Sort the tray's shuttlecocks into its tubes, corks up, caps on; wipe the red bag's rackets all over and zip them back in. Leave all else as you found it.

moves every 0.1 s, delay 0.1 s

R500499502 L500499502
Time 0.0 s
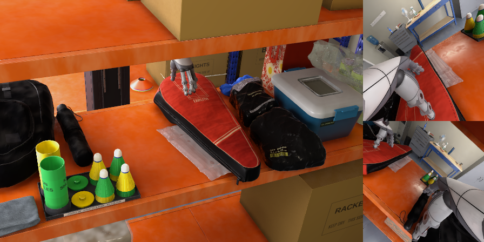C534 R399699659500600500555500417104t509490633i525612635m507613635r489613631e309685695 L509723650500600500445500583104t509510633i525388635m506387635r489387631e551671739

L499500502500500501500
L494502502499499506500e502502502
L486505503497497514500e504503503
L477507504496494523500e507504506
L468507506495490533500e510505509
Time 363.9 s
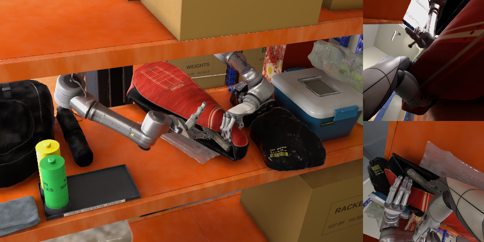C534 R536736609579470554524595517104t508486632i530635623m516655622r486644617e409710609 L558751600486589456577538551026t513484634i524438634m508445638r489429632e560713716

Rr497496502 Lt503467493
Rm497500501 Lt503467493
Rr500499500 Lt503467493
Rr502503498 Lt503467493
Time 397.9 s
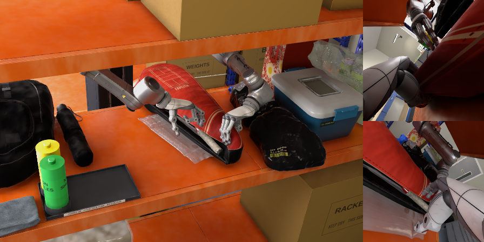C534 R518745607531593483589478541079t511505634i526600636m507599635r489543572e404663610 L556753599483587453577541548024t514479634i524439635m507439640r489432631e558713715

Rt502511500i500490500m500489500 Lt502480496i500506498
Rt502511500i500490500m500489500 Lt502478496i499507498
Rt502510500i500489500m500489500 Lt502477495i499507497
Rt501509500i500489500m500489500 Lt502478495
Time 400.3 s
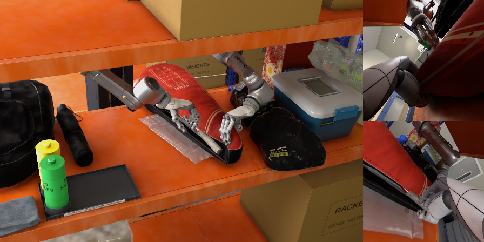C534 R518745607531593483589478541016t516534634i525567636m507567635r489543571e404663610 L556753599483587453577541548024t514479634i524439635m507439640r489432631e558713715

Lt502481496i499505498
Lt502482496r500502500
Lt502483497i500504498m499514493
Lt502482497
R506500501501499496500 Lt502478496i499507498m498516493r499503499
R514502501504498492500 Lt502475495i499509497m498517492
R518505499505497489500 Lt503475495m498517492
R520505499505497487500 Lt502477495r500503499
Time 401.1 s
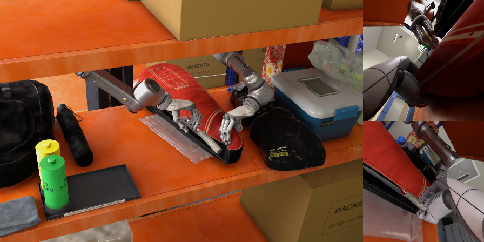C534 R521746607536592486587472542016t516534634i525567636m507567635r489543571e403669609 L556753599483587453577541548024t514478634i524439635m508438640r489432632e558713715

R519506499505497488500 Lt502480496i499506498m497516493
R517507500505498489500 L500500503t502482496m497515493
R514508501503499493500 Lt502483497i499505498
R509511501 Lt502483497i499505498
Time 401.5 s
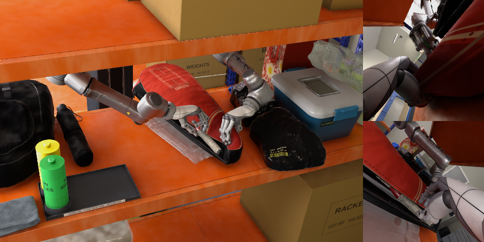C534 R530748606552585494579455543016t516534634i525567636m507567635r489543571e404688607 L557753599483587453577541548023t514478634i525439635m508439640r489432632e558713715

R507511502500500498500 Lt502482497
R506511503 Lt502481497i499506498
R504507502 Lt502480496
Lt502480496
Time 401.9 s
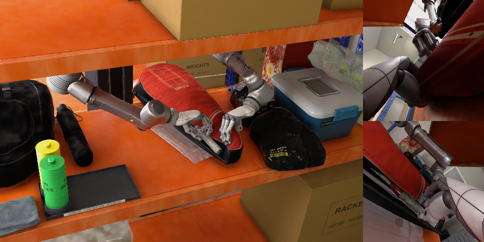C534 R533753606555584495577452542016t516534634i525566636m507567635r489543571e406695607 L557753599483587453577541548024t514479634i524438635m508438640r489432632e558713715

Lt502480496r500503499
Lt502480496
Lt502480496
Lt502480496
Rt500498500i501502500m500501500 Lt502480496
R502501503499500502500t499494500i501507500m500504500 Lt502480496
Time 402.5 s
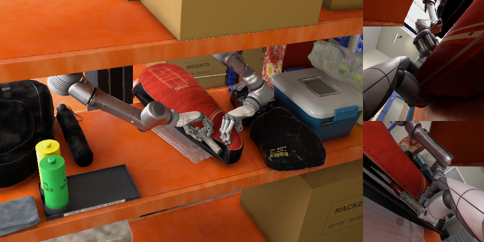C534 R534754606555584495577452542015t516535634i525566635m507567635r489543571e406696607 L557753599483587453577541548024t514479634i524438635m508438640r489432632e558713715

R504503505497500504500t498490500i501512500m500508500 Lt502480496
R506504506496500506500t498485500i501516500m500510500 Lt502480496
R506505505496500507500t497484500i501518501 Lt502480496
R506507505495500508500t497484501i501518502 Lt502480496r500503499
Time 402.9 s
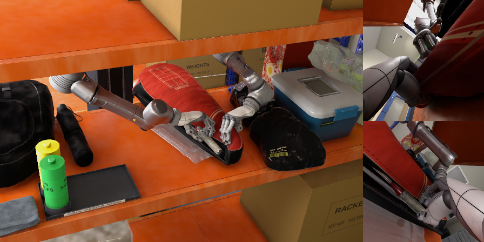C534 R535754607551586492579457544024t515531633i525568633m507574635r489543571e409693607 L557753599483587453577541548023t514479634i524439635m508439640r489432632e558713715

R506508504495500508500t497485501i501518502 Lt502481496
R505510504496500508500t497485501i501516502 Lt502481497
R504511502496500508500i501515502 Lt502481497r500503499
R502512501495501508500t499494501i500507501 Lt502481497
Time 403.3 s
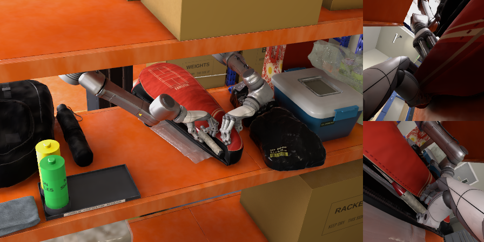C534 R537756608541590488583468547036t515526633i525579634m507578635r489543571e417684607 L557753599483587454578541548022t514478634i524441634m508438640r489431632e558713714

R502512501495501507500t500505500i500497500m500496499r500500498 Lt502482497i500502499
R501512500497501506500t501514498i500492500m500493498r500500497 Lt502482496m498515493r500503499
Rt501517496i500491499m500491497r500500497 Lt502482497i500501500
Rt498489502i501502501m500504501r500500502 Lt502482497
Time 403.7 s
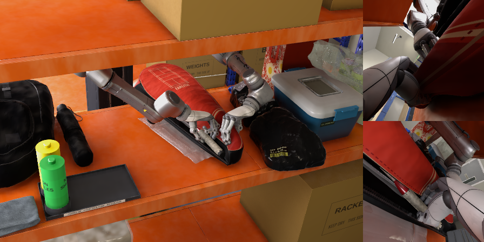C534 R537758608534593483585478547025t516533632i524576634m507574634r490544570e423677607 L557753599483587454578541548023t514479635i524442634m507439640r489431632e558713714

Ri502503501m500506502 Lt502478496i500503499m499516493
Rt497483503i502504502m500507503 Lt502477495
Rm500506502 Lt502478496
Rt498487501i502504501m500506501 Lt502479496
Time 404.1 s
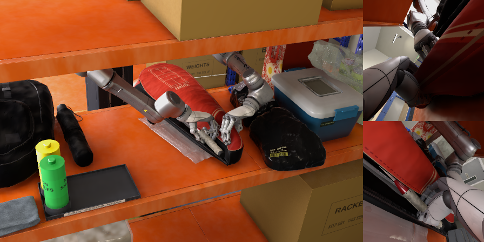C534 R537758608533593483585478547029t515531633i525576635m507576635r489543571e423677607 L557753599483587454578541548022t514479634i524442634m508439640r489431632e558713714

Rt498486502i502504501 Lt502481496i499502499
R500508502500499504500t497485502 Lt502481497m498515493
R500509503500499509500t497484502 Lt502481497i500501500
R499510503501499512500t497484501i502505501m500505501 Lt502480497
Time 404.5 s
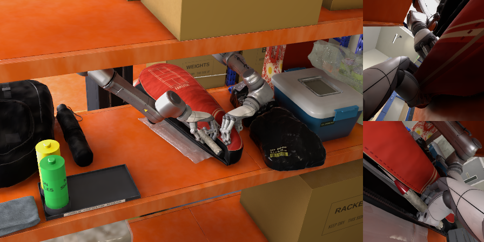C534 R537759608532593484586479547031t515529634i525576636m507577635r489544572e424675608 L557753599483587454578541548022t514479634i524443633m508439640r489431632e558713714

R499510503501499513500t497484500m501505501 Lt502480497
R498510502500499510500t497483500m501505501 Lt502481497m499514493
Rt497483500i503505500 Lt502482497i500500499
Rt497483501 Lt502483497i500499500r499502499
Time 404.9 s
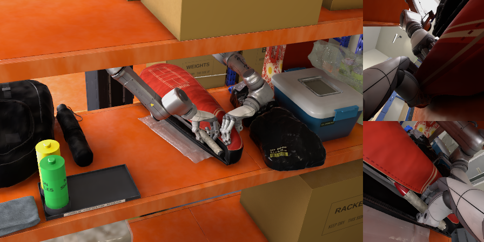C534 R538759609520597486587489548034t515527634i525576636m506578635r489544572e434665611 L557753600483587454578541548024t513481635i524443634m508439640r489431632e558713714

R497511502t497482501 Lt502483497
Ri503506500 Lt502480497i500501500
Rt497482500 Lt503476496i499503499m497516493
Rt498487501i502503500m501503501 Lt503474495i499504498m497516492
Rt500499501i500497501m500497501 Lt503475495i499503499
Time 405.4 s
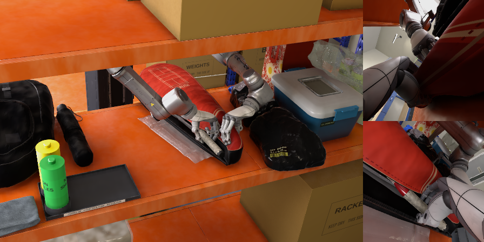C534 R538759609520597486587489547035t515526634i526576635m507578635r489544572e434664611 L557753600483587454578541548025t513481635i524443634m508438640r489431631e558713714

Rt500502501m500496501 Lt502476495i500502499
Rt500503500i500502500m500496500 Lt502477496
Rt501504500m501500499 Lt502478496
Rt501504500 Lt502478496
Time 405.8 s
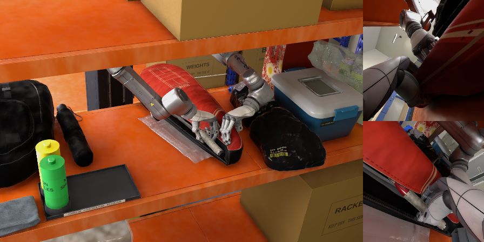C534 R537759609520597486587489548029t515530634i525575636m506575636r489544572e434664611 L557753600483587454578541548022t514480634i524443633m507439640r489431631e558713714

Rm501500500 Lt502478496
Rt500503500i501501500m501501500 Lt502478496
Rt500503500i501501500 Lt502478496
Rt500503500i501501500 Lt502478496
Rt500503500i501501500m501501500 Lt502478496
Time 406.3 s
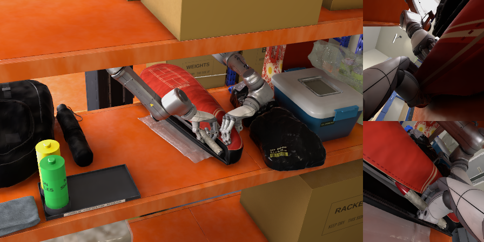C534 R537759608520597486587489548026t516535634i525577635m506577635r489544572e434665611 L557753600483587454578541548022t514480634i524443633m507439640r489431631e558713714

Rt500503500 Lt502478496
Rt500503500i501502500 Lt502478496
Rt500503500 Lt502477496
Rt500501499i501500500 Lt502477496
Rt502518493i500491499m500491498r500500498 Lt502477496
Rt504533483i499482496m500483494r500500497 Lt502478496
Rt505540477i498478494m500479492r500500497 Lt502478496
Rt505539478r500500497 Lt502479496m499515493
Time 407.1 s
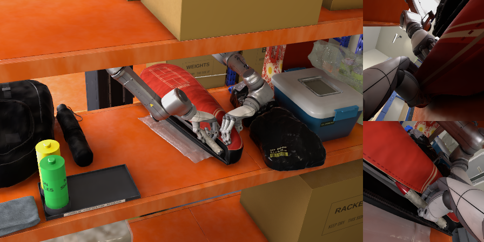C534 R537759608520597486587488548020t517540633i525577635m506577634r489544570e434665611 L557753600483587454578541548022t514480634i524443633m507439640r489431631e558713714

Rt505539478r500500497 Lt502479496i500501500
Rt505538478r500500497 Lt502479496
Rt505539478r500500497 Lt502479496
Rt505539478r500501497 Lt502480496
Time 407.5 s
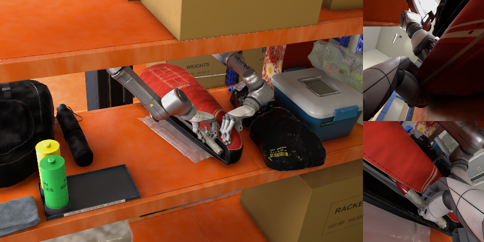C534 R537759608520597486587489548019t517541633i524577635m506577634r490544566e434665611 L557753600483587454578541548022t514480634i524443633m507439640r489431631e558713714

Rt505539478r500501497 Lt502480496m499514493
Rt505539478i499478494r500501497 Lt502480497
Rt505539478 Lt502479496
Rt505539478r500501498 Lt502479496
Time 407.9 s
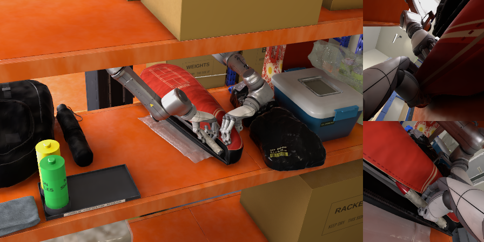C534 R537759608520597486587489548019t517541633i524577635m506577634r489545562e434665611 L557753600483587454578541548022t514480634i524443633m508439640r489431631e558713714

Rt505539478 Lt502479496
Rt505539478r499502499 Lt502480496
Rt505539478 Lt502480496
Rt505539478 Lt502479496
Rt505539478 Lt502478496i499502499m498515493
R498507503t505539478 Lt502477496
R497504502498500502500t505539478 Lt502477496
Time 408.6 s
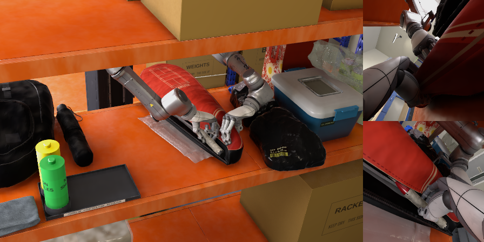C534 R537759608520597486587489547019t517541633i525577635m506577634r489547560e434665611 L557753600483587454578541548022t514480634i524443633m508439640r489431631e558713714

R496502501498501501500t505539478 Lt502478496
R495500500t505539477m499479492 Lt502479496
R495498500499501501500t505539478 Lt502481496i500501499
R495496500498501500500t505539478 Lt502482497i500501500m498515493
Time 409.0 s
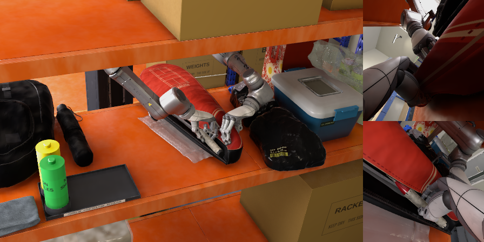C534 R536758608521597486588488546019t517542633i525577635m506577635r489547560e432664611 L557753599483587454578541548021t514478634i524443633m508439640r489431631e558713715

R494495500498501500500t505539478 Lt502482497
R493494499498501500500t505539478i498477493m500478492 Lt502482497
R492493499498502500500t505539478 Lt502484497
R492493499498502500500t505538478 Lt501486497i500502499m498515493r500501500
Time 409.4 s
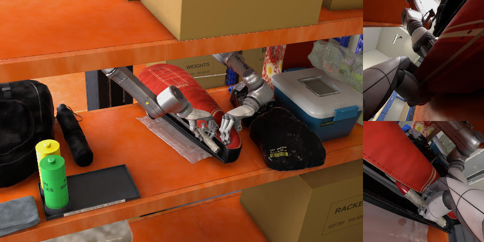C534 R534756607521596484589488545019t517543633i526578635m507578635r489547560e429664610 L556752599483587453578541548021t514476634i524440634m509438640r489431631e558713715

R493494500t505539478m499476491 Lt501488498i500502499
Rt505538478 L503502503t501488498i500502499m497515493
Rt505538478 Lt501488498
Rt505539478i497476493 Lt501487498i499504499
